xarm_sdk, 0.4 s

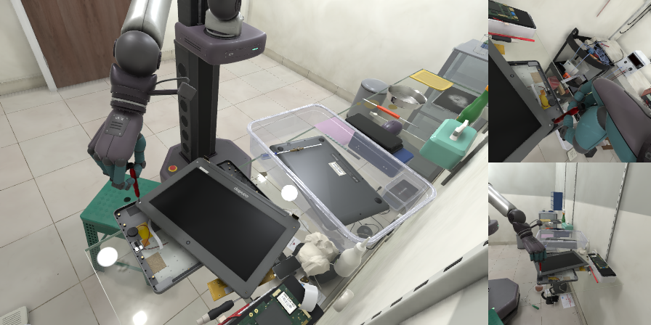R 509 -566 91, 8 -3 -100, 58 -81 7, 1, tips 18 34 106, 19 55 108, 7 45 63, -11 44 56, -22 42 51. Camera 878 -664 503, -48 53 -70, 65 75 12
arm.set_servo_cartesian([508.8, -566.5, 91.5, 176.0, -2.5, 35.7])
arm.set_gripper_position(6)
arm.move_thumb(18.0, 34.4, 106.4)
arm.move_index(18.9, 54.8, 107.9)
arm.move_middle(6.7, 45.3, 63.0)
arm.move_ring(-10.6, 43.6, 56.0)
arm.move_little(-22.1, 42.2, 51.3)

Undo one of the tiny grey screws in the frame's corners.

arm.set_servo_cartesian([509.0, -566.8, 90.3, 175.8, -2.7, 53.9])
arm.set_gripper_position(0)
arm.move_thumb(18.3, 39.7, 104.0)
arm.move_index(19.8, 49.8, 105.4)
arm.move_middle(6.7, 45.4, 62.9)
arm.move_ring(-10.8, 43.7, 55.6)
arm.move_little(-21.7, 42.2, 51.4)
